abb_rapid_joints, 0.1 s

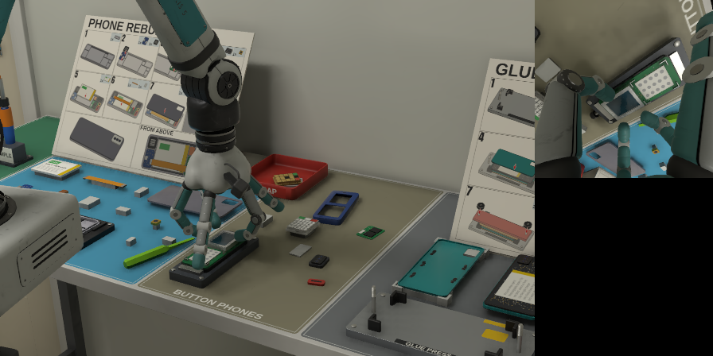R joints 26 25 127 0 28 -104, 429 -178 35, 0 0 -100, 20 98 0, 47, tips 0 -32 133, 112 -36 130, 19 26 133, -18 25 133, -110 -36 132. Torso joints 652. Base. Camera -682 -700 644, 86 34 -39, 35 -93 -4
MoveAbsJ [25.8,24.5,127.2,0.1,28.1,-104.5], vmax, fine, tool0;
g_MoveTo 47.2;
Set_thumb [0.0,-31.9,133.5];
Set_index [112.3,-36.3,129.7];
Set_middle [18.6,25.6,133.0];
Set_ring [-18.3,25.3,133.2];
Set_little [-109.8,-35.7,132.0];
Set_torso [652.2];
Set_base [0.0,0.0,0.0];

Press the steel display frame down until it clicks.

MoveAbsJ [25.8,24.5,127.2,0.1,28.0,-104.5], vmax, fine, tool0;
g_MoveTo 48.6;
Set_thumb [0.0,-32.7,133.7];
Set_index [112.8,-36.4,129.7];
Set_middle [19.3,26.5,133.1];
Set_ring [-18.8,26.2,133.2];
Set_little [-113.8,-36.6,128.1];
